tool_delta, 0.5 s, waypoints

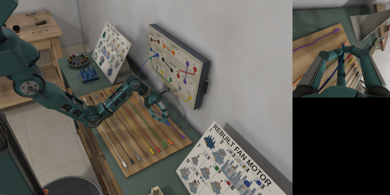R 107 820 830, 53 64 -56, -45 -34 -82, 0, tips 0 -3 152, 12 7 151, -6 4 154. Base. Camera 1766, 1 63 77, 100 -2 0

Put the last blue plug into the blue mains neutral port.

R496464384529522481500t500511494i490494495m516490489 B500500500
